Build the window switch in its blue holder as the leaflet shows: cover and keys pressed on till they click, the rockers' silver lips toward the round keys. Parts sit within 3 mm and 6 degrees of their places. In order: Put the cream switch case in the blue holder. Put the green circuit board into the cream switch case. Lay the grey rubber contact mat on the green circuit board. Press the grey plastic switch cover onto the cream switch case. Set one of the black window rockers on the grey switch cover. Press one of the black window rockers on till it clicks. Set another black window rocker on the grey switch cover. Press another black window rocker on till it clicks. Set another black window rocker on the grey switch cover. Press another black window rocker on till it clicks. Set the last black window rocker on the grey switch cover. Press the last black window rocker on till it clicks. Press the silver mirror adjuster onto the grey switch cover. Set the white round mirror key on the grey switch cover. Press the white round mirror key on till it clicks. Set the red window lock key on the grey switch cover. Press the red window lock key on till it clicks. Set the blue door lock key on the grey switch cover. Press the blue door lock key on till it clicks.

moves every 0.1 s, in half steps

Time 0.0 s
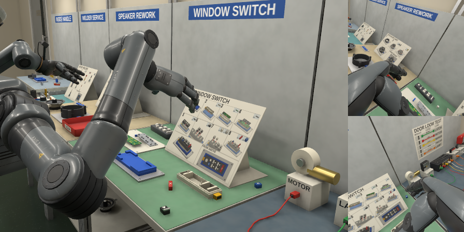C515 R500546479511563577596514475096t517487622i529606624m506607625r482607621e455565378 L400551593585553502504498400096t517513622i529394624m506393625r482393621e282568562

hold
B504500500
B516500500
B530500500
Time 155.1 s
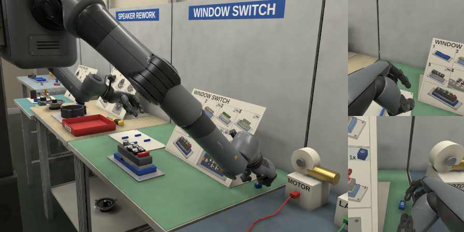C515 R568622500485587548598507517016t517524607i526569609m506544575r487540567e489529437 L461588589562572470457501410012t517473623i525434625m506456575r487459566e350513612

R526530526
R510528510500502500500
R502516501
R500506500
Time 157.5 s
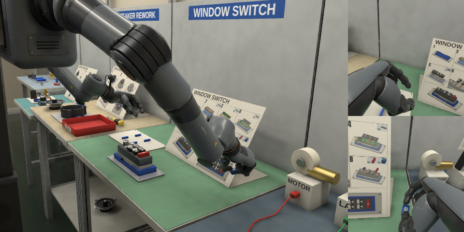C515 R545607490486587547598507518006t517529608i525560609m506544568r487541560e483511409 L461588588563572471457500410012t517473623i525434625m506456575r487459566e350514612

R400490566502490501500t501510496i499490495m500500498r500501498
R401492568502490501500
R400494566499488502500t502512495i499489494m500500498r500500498
R401492568500488500500e513506516
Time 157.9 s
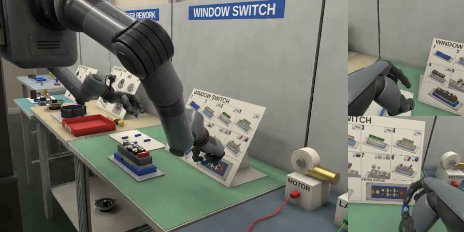C515 R523605505482587546597507525006t517529608i525560610m506544566r487542558e484509409 L461588589563572471457500410012t517473623i525434625m506456575r487459566e350514612

R403492569502490501500t502509496i499491495m500501498r500500498e512514521
R402492570500490503500t502508497i500492496r500501499e510522524
R400494569499488502500t501507498i499494497r500501499e508530527
R400494566500490500500m500500499e504536532
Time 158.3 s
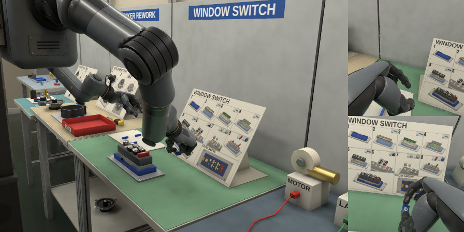C515 R501603520477587545594508533007t517529608i525560610m506545564r486543557e486514414 L461588589563572471457500410012t517473623i525434625m506456575r487459566e350514612

R401492568500490500500e502542538
R401492568500490500500e501546544
R401494568500490500500e497550549
R403494569500490500500e494552554
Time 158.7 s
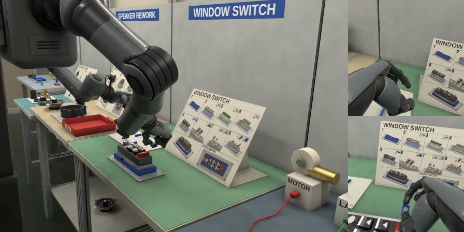C515 R479602535475587543592507540007t517529608i525560610m506545563r486543556e486524424 L461588589563572471457500410012t517473623i525434625m506456575r487459566e350514612

R404496567500490500500e490552559
R414498560500490500500e486548558
R426504550499492502500e483542552
R441514539e482536543
